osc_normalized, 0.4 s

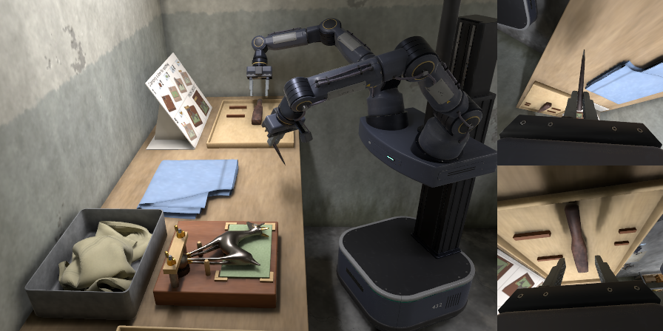R 461 -529 81, 24 51 -83, -91 42 0, 56. L 637 94 164, 11 -56 -82, 98 20 0, 10. Base. Camera 1055 1182 731, -26 -83 -49, -95 32 -5

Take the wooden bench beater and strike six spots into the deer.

[0.012, 0.019, -0.020, 0.001, 0.001, 0.007, -0.02, 0.000, 0.000, 0.000, 0.000, 0.000, 0.000, 1.00, 0.000, 0.000, 0.000]
